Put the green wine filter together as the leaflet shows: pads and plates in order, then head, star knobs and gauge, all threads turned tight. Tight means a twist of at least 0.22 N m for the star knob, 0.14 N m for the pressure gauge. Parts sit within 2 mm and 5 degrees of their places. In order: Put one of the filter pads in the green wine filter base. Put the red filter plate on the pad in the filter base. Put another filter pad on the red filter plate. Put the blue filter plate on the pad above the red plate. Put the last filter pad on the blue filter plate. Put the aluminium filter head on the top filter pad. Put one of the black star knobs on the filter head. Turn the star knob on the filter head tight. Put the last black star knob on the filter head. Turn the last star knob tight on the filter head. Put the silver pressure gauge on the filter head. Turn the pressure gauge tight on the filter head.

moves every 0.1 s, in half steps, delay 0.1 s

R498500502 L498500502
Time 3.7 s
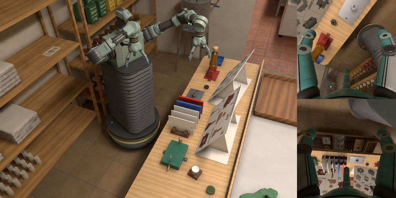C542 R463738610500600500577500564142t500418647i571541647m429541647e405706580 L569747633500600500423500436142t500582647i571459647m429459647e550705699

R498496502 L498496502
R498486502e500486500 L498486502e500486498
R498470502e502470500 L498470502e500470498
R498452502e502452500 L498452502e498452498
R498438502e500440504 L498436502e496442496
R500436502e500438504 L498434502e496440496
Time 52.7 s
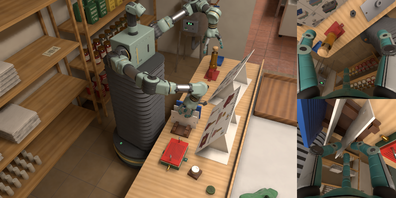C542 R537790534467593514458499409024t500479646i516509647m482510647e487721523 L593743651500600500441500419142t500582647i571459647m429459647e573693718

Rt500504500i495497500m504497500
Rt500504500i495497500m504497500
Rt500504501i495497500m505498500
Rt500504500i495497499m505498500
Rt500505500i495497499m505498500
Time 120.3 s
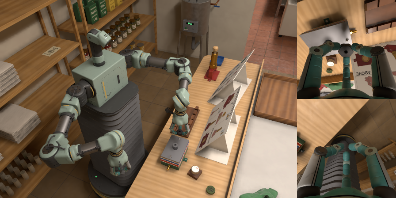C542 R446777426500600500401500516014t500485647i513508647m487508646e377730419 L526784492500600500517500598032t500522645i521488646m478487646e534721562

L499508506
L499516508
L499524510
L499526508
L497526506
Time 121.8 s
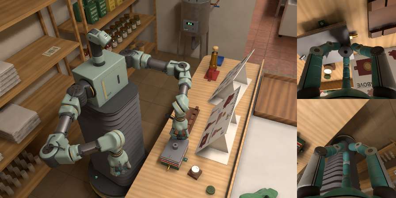C542 R446777426500600500401500516014t500485647i513508647m487508646e377730419 L526795493500600500517500598032t500522645i521487646m478487646e534729563

L500502502500598500500
L502502502500634500500
L502502502500650500500
L502502502500654500500t500489496i480510490m522508490
L500502500500656500500
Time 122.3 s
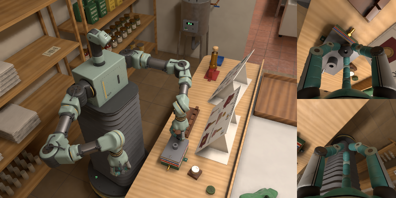C542 R446777426500600500401500516014t500485647i513508647m487508646e377730419 L526795493500600499579501561032t500522645i521487646m478487646e534725562

L500502500500656500500
L500502500500656500500
L498502500500656500500
L498502500500656500500
L498502500500656500500
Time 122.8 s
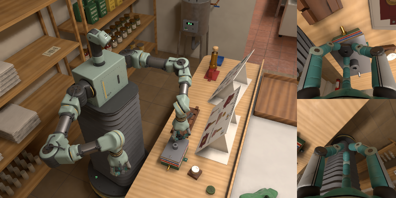C542 R446777426500600500401500516014t500485647i513508647m487508646e377730419 L526795492499600500591501459032t500522646i521487646m478487646e533720560

L496502502500656500500
L496502502500656500500
L496502502500656500500
L496504502500656500500
L496502504500656500500
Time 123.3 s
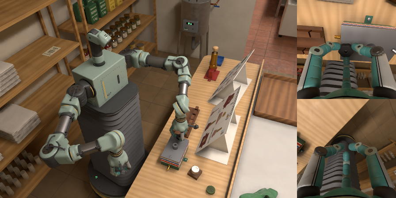C542 R446777426500600500401500516014t500485647i513508647m487508646e377730419 L526795492500600501506501400032t500522646i521488646m478487646e532716559

L496502504500656500500
L495502506500656500500
L495502506500656500500
L495504506500656500500
L497504506500656500500
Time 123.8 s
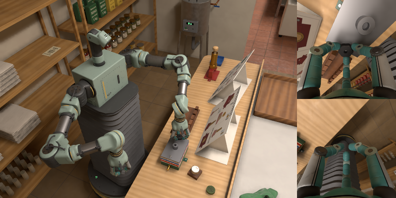C542 R446777426500600500401500516014t500485647i513508647m487508646e377730419 L525795492501600501414501449032t500522646i521488646m478487646e531713558

L497502506500656500500
L499502506500656500500
L499502506500656500500
L499502506500656500500
L499502506500648500500
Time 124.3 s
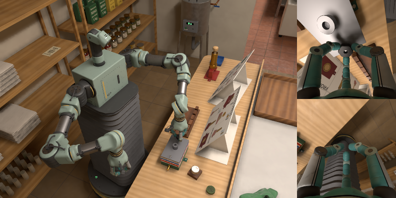C542 R446777426500600500401500516014t500485647i513508647m487508646e377730419 L525795492501600500415501552032t500522646i521488646m478487646e530711558

L499502506500606500500
L500502504500560500500
hold
hold
hold
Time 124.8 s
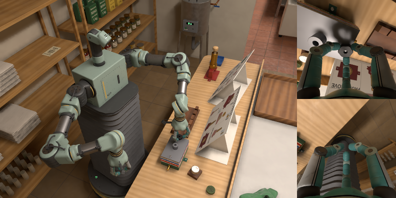C542 R446777426500600500401500516014t500485647i513508647m487508646e377730419 L525795493501600499457501590032t500521646i521487646m478487646e530710558

hold
L498502502500496500500t500494498i489505496m511504496
L498502502500484500500t500499500i499500500m501500500
L500504502500444500500t500502500i501499500m499499500
L500504500500398500500t500503500i502499500m498499500
L502504498500362500500t500504500i503498500m497499500
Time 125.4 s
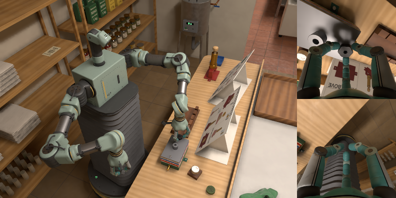C542 R446777426500600500401500516014t500485647i513508647m487508646e377730419 L525796493501600500445501583036t500523646i523487646m477485646e530710558

L504502498500346500500t500504500m497499500
L504500500500344500500i502498500m499500500
L502500502500342500500t500504500i501499500m499500500
L502500502498342500500
L500500502498342500500i501500500m499500500
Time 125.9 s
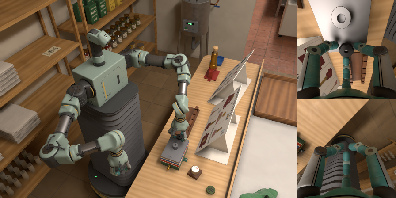C542 R446777426500600500401500516014t500485647i513508647m487508646e377730419 L526796492500600501400500493043t500529646i526485646m474484646e531712558

L500500502498342500500t500502500
L500500502500344500500
L500500502500344500500
L500500502500342500500
L500502504500342500500
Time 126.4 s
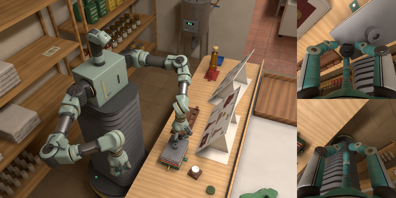C542 R446777426500600500401500516014t500485647i513508647m487508646e377730419 L526796492500600500472500404046t500531646i527485646m473484646e532715559

L498502502500342500500
L498502504500344500500
L498500502500344498500
L500500502500342498500
L500500502500342498500
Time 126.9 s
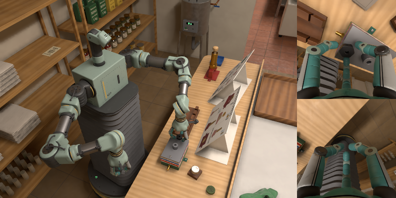C542 R446777426500600500401500516014t500485647i513508647m487508646e377730419 L526796492500600500564500423046t500531646i527485646m473484646e532718560

L500500502500342500500
L500500502498342500500
L500500502498342500500
L498502502500342500500
L498500502500344500500
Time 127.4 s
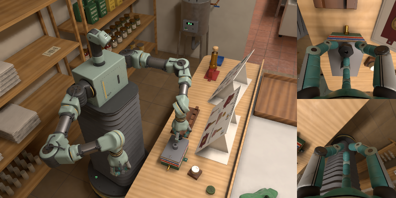C542 R446777426500600500401500516014t500485647i513508647m487508646e377730419 L526796492500600500597500523046t500531646i527485646m473484646e533722561

L498500502500344500500
L500500502500344500500
L500502504500350500500
L500502504500390500500
hold
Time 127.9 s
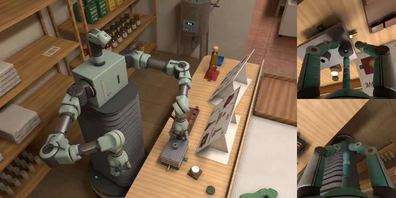C542 R446777426500600500401500516014t500485647i513508647m487508646e377730419 L526796492500600500526500597046t500531646i527485646m473484646e533727561

hold
hold
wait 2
Lt500493500i493504500m507504500
L500500502500510500500t500489500i490506500m510506500
L500500502500552500500t500489501i490506500m510506500
